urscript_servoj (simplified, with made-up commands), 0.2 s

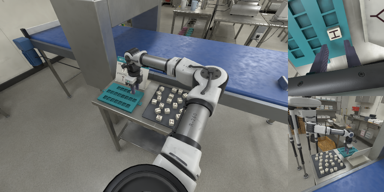R joints 37 102 -98 90 -78 82 -10, 794 73 51, 1 0 -100, 88 -47 0, 33. Torso joints 606. Base. Head 2 46. Camera 251 3 559, 70 2 -72, 3 -100 0
servoj([0.6495, 1.7837, -1.7124, 1.5777, -1.3609, 1.4256, -0.1818])
rq_move(179)
set_torso([0.606])
set_base([0.000, 0.000, 0.0000])
set_head([0.0309, 0.7993])

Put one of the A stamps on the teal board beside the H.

servoj([0.7696, 1.8141, -1.7028, 1.6901, -1.3467, 1.4102, -0.0363])
